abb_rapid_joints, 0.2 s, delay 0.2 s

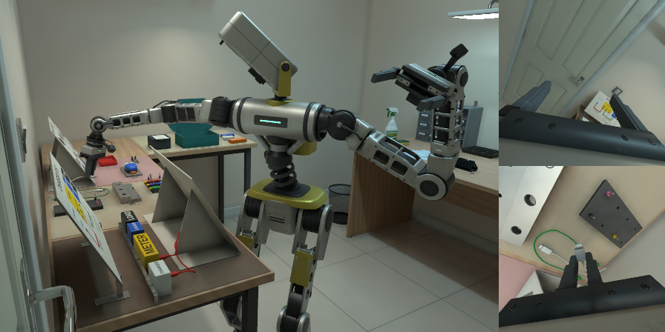R joints 111 107 -115 65 -93 68 -150, 232 -747 106, 21 -16 -97, 93 34 14, 16. L joints 11 61 63 120 -79 83 22, 339 406 514, 91 -41 -10, -34 -85 40, 110. Torso joints 427. Base. Camera 1191 522 581, -84 -46 -28, -49 87 2
T_ROB_R: MoveAbsJ [111.1,107.3,-115.2,64.8,-92.5,67.9,-150.1], vmax, fine, tool0;
T_ROB_R: g_MoveTo 15.8;
T_ROB_L: MoveAbsJ [10.9,61.4,62.6,120.0,-78.8,82.8,22.2], vmax, fine, tool0;
T_ROB_L: g_MoveTo 110.0;
Set_torso [426.7];
Set_base [0.0,0.0,0.0];

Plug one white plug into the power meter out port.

T_ROB_R: MoveAbsJ [113.9,109.0,-106.6,63.9,-93.7,71.4,-138.4], vmax, fine, tool0;
T_ROB_R: g_MoveTo 0.0;
T_ROB_L: MoveAbsJ [11.0,61.7,62.5,119.9,-78.8,82.8,22.3], vmax, fine, tool0;
Set_torso [425.5];
Set_base [-0.1,-0.1,0.0];
